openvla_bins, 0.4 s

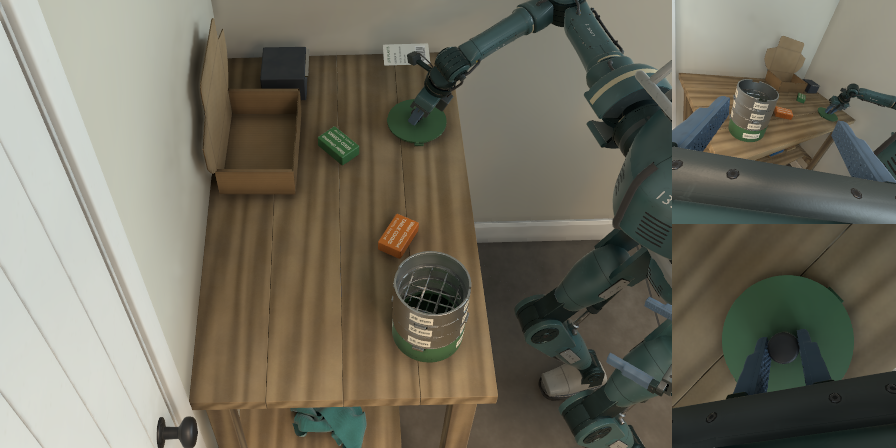R 197 -264 2052, -29 42 86, 52 -69 51, 29. L 477 173 1356, -76 -46 46, 63 -70 34, 110. Base. Camera 1515, -3 -60 -80

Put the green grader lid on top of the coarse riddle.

127 112 104 128 128 128 0 128 128 128 128 128 128 255 128 128 128
